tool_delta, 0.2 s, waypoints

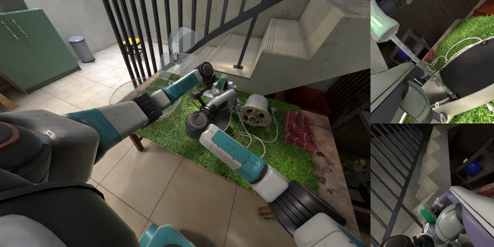R 147 272 431, 6 -2 100, 98 -18 -6, 14, tips 16 32 121, 22 62 122, 4 61 122, -13 60 119, -27 59 108. L 211 450 487, 24 97 8, -89 18 42, 71, tips 15 -6 123, 21 -96 121, 3 -88 123, -13 -86 120, -28 -88 105. Camera 544, 0 77 64, 100 0 0

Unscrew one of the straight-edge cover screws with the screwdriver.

R496500503530503495486t499525489i499484495m500497499r501494498 L500500501500500500485t502485499i501505501m500507500r500501500l500500500
